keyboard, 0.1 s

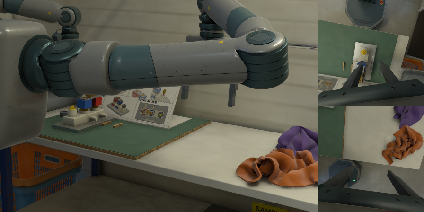R 142 275 1297, 0 100 0, 86 0 -51, 128. L -309 352 1726, 0 100 0, -98 0 20, 62. Base. Camera 495, 1 23 97, 100 -4 0

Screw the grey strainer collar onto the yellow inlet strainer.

L> a8 f10 w23 q8
